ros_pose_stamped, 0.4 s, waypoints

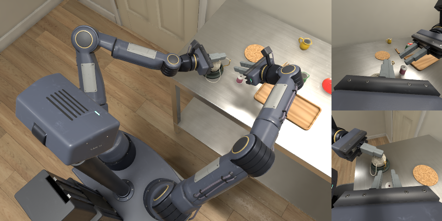R 613 -44 919, 7 82 -57, 100 -9 0, 24. L 600 36 927, 87 -43 -25, -44 -90 0, 0. Base. Camera 20 -288 1796, 27 34 -90, 70 -72 -6
right_pose: {position: {x: 0.6132, y: -0.0442, z: 0.9194}, orientation: {x: -0.655, y: -0.597, z: -0.340, w: 0.313}}
right_gripper: {position: 0.0240}
left_pose: {position: {x: 0.6003, y: 0.0355, z: 0.9275}, orientation: {x: 0.771, y: -0.180, z: 0.595, w: 0.137}}
left_gripper: {position: 0.0000}
base: {forward: 0.0000, left: 0.0000, turn_left: 0.000}

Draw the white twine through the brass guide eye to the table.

right_pose: {position: {x: 0.6132, y: -0.0441, z: 0.9195}, orientation: {x: -0.655, y: -0.597, z: -0.341, w: 0.312}}
left_pose: {position: {x: 0.6020, y: 0.0251, z: 0.9233}, orientation: {x: 0.771, y: -0.180, z: 0.596, w: 0.137}}
